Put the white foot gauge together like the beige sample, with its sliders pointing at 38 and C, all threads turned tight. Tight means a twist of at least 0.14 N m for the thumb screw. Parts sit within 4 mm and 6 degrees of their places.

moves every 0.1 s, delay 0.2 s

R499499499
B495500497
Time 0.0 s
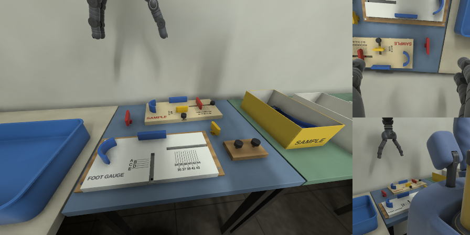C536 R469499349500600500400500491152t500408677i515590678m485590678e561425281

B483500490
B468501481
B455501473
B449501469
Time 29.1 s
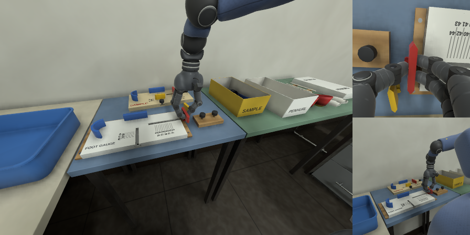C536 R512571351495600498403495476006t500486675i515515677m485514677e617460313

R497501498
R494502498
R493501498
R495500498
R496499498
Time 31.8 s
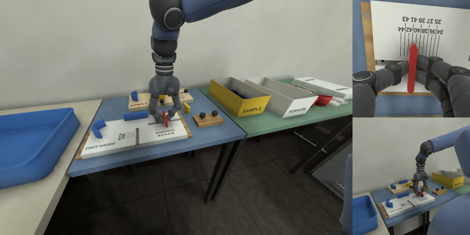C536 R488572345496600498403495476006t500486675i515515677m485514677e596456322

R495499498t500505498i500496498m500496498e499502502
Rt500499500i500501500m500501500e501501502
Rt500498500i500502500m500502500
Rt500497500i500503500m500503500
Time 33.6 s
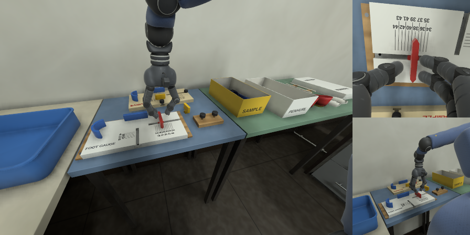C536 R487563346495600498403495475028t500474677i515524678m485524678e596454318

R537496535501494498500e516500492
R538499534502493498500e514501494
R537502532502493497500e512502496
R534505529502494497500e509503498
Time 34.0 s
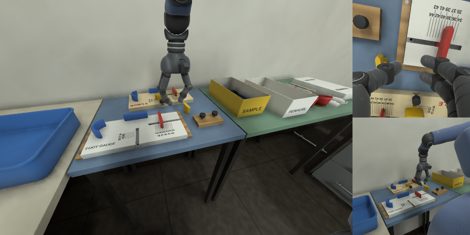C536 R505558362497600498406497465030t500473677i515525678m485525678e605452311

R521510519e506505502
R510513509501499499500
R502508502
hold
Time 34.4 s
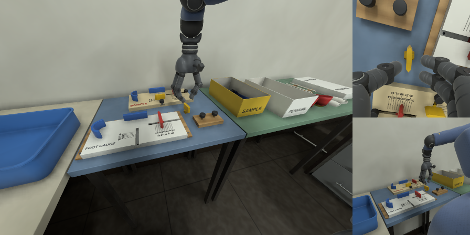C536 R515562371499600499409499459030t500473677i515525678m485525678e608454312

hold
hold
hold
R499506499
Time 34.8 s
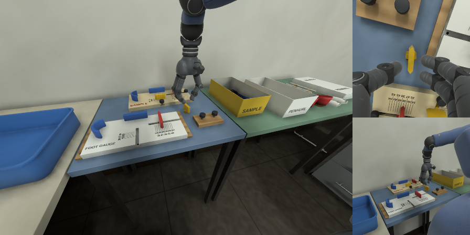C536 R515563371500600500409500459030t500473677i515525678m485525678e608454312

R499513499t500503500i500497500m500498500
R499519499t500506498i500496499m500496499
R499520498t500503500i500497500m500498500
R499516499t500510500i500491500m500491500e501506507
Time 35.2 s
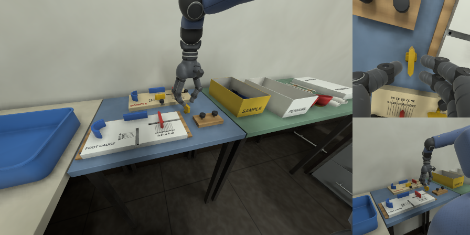C536 R515568371500600499409500459026t500475676i515523678m485524678e609456315

R499511499t500503500i500498500m500498500e500504505
Rt500514495i500489497m500490497
R500501499t500504500i500496500m500496500
Rt500502501i500497501m500498501
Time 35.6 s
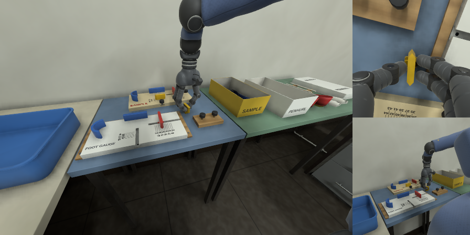C536 R515574371500600500409500459012t500483675i515517677m485518677e608458317

Rt500503499i500497499m500497499
Rt500515493i500489495m500489496
R499499499t500523487i500482491m500482492
hold
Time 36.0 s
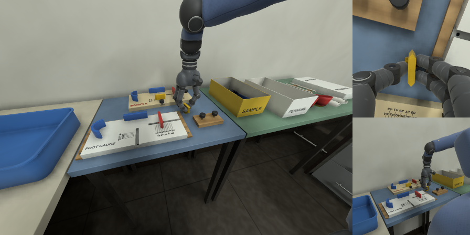C536 R515574371500600500409500459009t500485676i515515678m485516677e609458317

Rt500524488i500481492m500481492
hold
hold
R499490499i500480492
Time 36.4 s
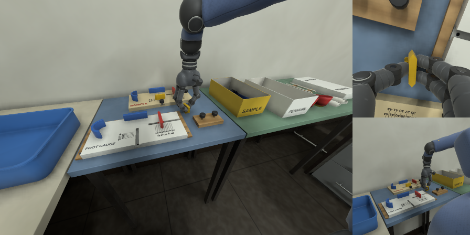C536 R515574371500600500409500459006t500487674i515515677m485515677e609458317

R498480498
R495470493500498500500
R490464486500494500500e495484483
R480470474500485500500e491483484
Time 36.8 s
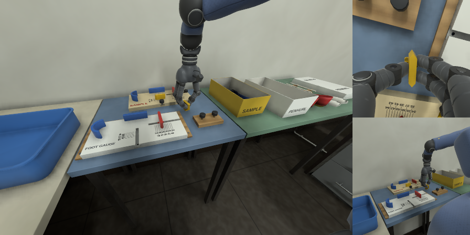C536 R514567369500600500409499458006t500487675i515515677m485515677e609456314

R472483462499477501500e489487489
R469494458499474501500
R469498457499473501500
R468499456498472501500
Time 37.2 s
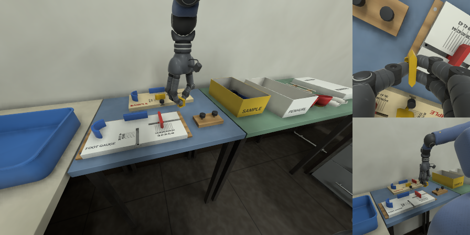C536 R504558355499600499426499433006t500487675i515515677m485515677e604449308

R468499456498472501500e483492498
R467499455498471501500e481491497
R467499454498471501500e480493499
R467499456497472501500e478494500
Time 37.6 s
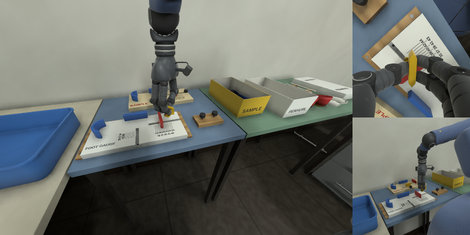C536 R491558339499600498455498411006t500487675i515515677m485515677e598446307

R467501456497472501500e475493500
R468505457498472501500
R471511459498474501500
R478520470498481500500
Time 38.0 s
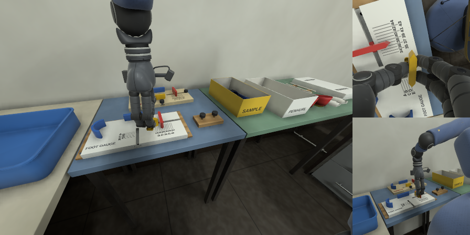C536 R475559318501600495502495400006t500487675i515515677m485515677e583440305

R486525482498489500500
R494523491e490508514
R498517497
R499508498500500501500
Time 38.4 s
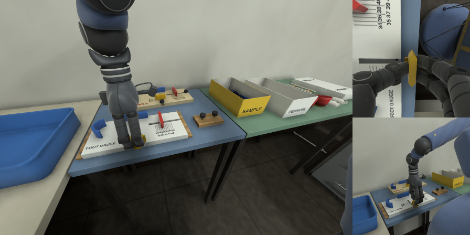C536 R469569309503600493521493403006t500487675i515515677m485515677e573441310

hold
hold
hold
hold
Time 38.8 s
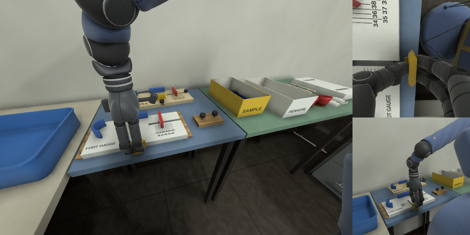C536 R469571309502600493521493403006t500487675i515515677m485515677e573442312

R499501502
R498503505499500500500
R498502505
R498500503
R498499502
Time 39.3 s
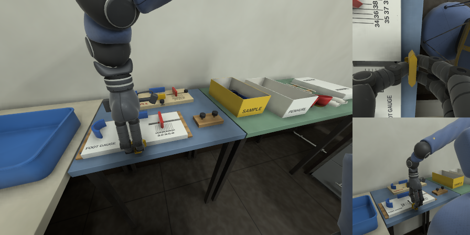C536 R469572310502600493521492403006t500487675i515515677m485515677e573443313

R499500502
R499500502
R498500502
R498499503
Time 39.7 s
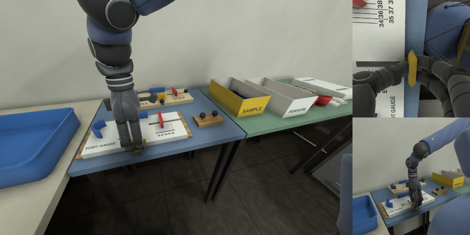C536 R468572312502600492521492403006t500487675i515515677m485515677e573444314

R498499504
hold
R499499500
hold
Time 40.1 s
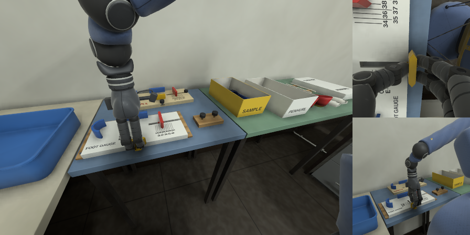C536 R468572314502600492521492403006t500487675i515515677m485515677e572444314

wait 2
R498499503
R497500508
R495500515e494500500
R493499520501500499500t500522489i500479490m500480491e491499500
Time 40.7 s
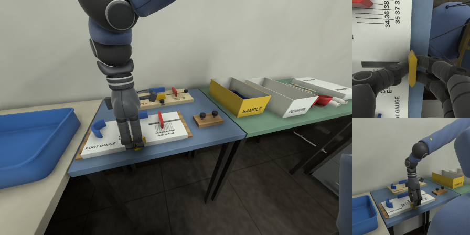C536 R467572314502600492521492403006t500487675i515515677m485515677e572444314

R493500522e490501503
R493500523e492502504
R494499522
R494500518
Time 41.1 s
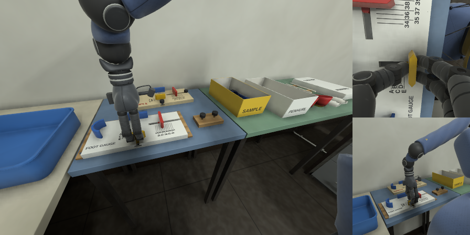C536 R465573324503600492521492403006t500487675i515514677m485515677e568444315

R495500513
R497500508t500517492i500484493m500485494
R498500504t500506498i500495498m500495498
R499500500501500500500t500499500i500501500m500501500
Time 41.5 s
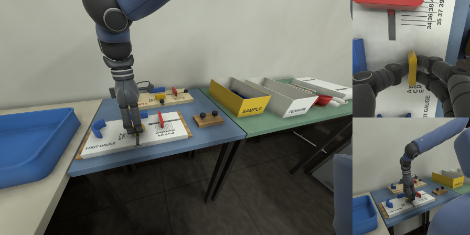C536 R463572331503600492521492403006t500487675i515514677m485515677e566445316

R499500499t500498500i500502500m500502500
Rt500497500i500503500m500503500
Rt500497500
Rm500502500
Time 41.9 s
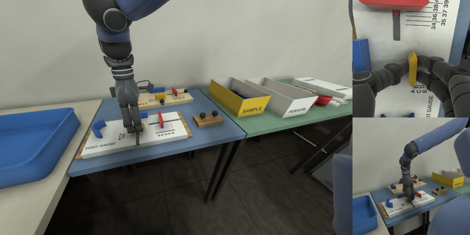C536 R463573333503600493521493403010t500485675i515517677m485518677e565445317

Rt500497500i500502500m500501500
Rt500496501i500502500
Rt500496501m500501500
Ri500502501m500502501
Rt500498501
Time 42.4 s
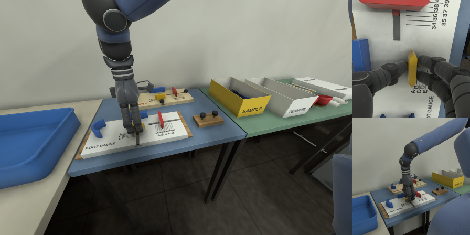C536 R463573332503600493521493403016t500481675i515520677m485520677e565445317

hold
R499497499t500495501i500505500m500505500
R500490499t500494500i500506500m500506500
R502480500500499500500
R510470502500493500500e513486479
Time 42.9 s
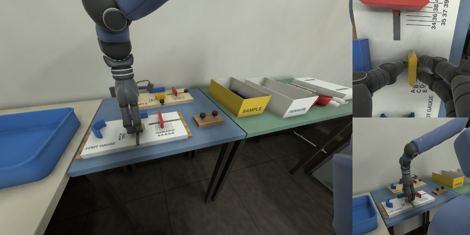C536 R463572332503600493521493403025t500476677i515523678m485523678e565445316

R521465505501486500500i500501500
R533474508501475500500
R542489511501465500500e528487472
R545497512501460501500e530489473
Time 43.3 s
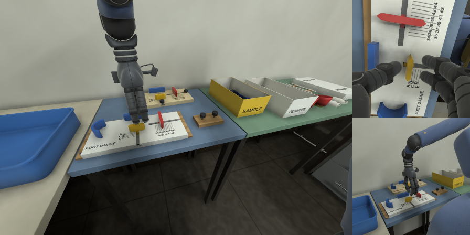C536 R470559334503600495537494407033t500472676i515527678m485527678e571439308

R546498512502459501500e531492474
R546499512502460501500e532494476
R544499511501461501500e530497478
R544499512501461501500e530498479
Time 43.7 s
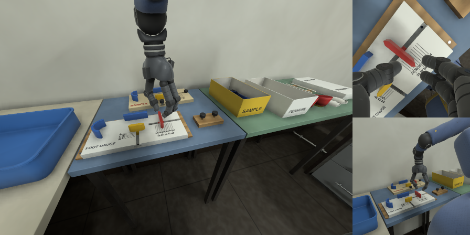C536 R490558340503600498583496444033t500472676i515527678m485527678e585435295

R544499511501462501500e529500480
R543499511500463500500e527501481
R542500511500464500500e532509492
R541501511500465500500e545522508
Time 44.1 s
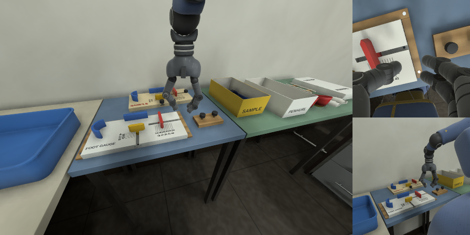C536 R510558345501600500600499499033t500472676i515527678m485527678e599434285

R538504510500470500500e548531519
R526509507500482500500e536530523
R512510503500493499500e520521521
R502505500e507510512
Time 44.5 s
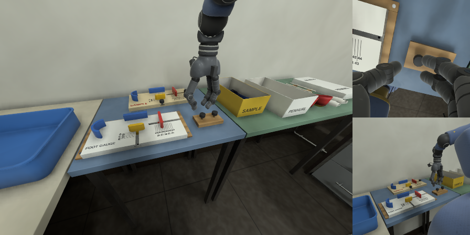C536 R528560349499600500589501545033t500472676i515527678m485527678e617442286

hold
hold
hold
hold
